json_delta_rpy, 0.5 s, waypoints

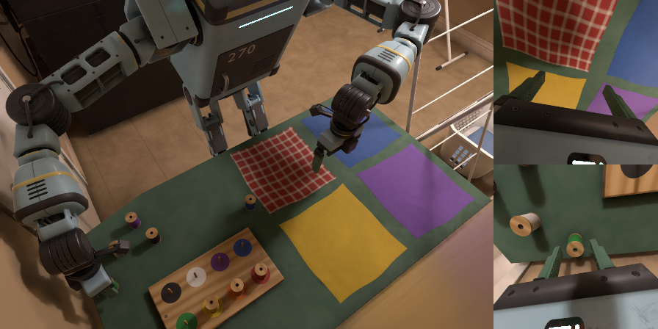R 399 -646 847, 0 0 -100, 99 10 0, 53. L 464 11 924, 0 0 -100, 0 100 0, 110. Base. Camera 771 -491 1645, -48 33 -81, 57 82 0

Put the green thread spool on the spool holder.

{"right": {"position": {"x": 0.0, "y": 0.0, "z": -36.0}, "rotation": {"roll": -0.1, "pitch": 0.0, "yaw": 0.1}, "grip": 0.46}, "left": {"position": {"x": -0.5, "y": 0.2, "z": -0.1}}, "base": {"forward": 0.0, "left": -0.1, "turn_left": 0.0}}
